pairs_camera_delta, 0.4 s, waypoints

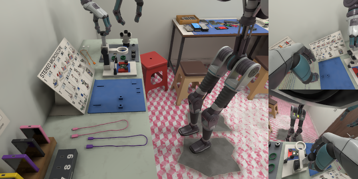R -198 -363 1012, 1 76 65, 84 35 -42, 38, tips 21 28 154, 34 87 155, 9 87 155. L -22 -315 724, 0 76 65, 94 -22 25, 47, tips 21 -24 153, 34 -92 155, 9 -92 154. Base. Camera 1478, -1 -76 -65

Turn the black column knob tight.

R: position x=+1 y=+0 z=+0 rotation rx=+0.2 ry=-2.5 rz=-1.6 grip=-13 thumb thumb_x=+1 thumb_y=+4 thumb_z=+0 index index_x=+0 index_y=-8 index_z=+0 middle middle_x=+0 middle_y=-8 middle_z=+0 | L: position x=+1 y=-1 z=+0 thumb thumb_x=+0 thumb_y=+0 thumb_z=+0 index index_x=+0 index_y=-1 index_z=+0 | base forward=+0 left=+0 turn_left=+0.0
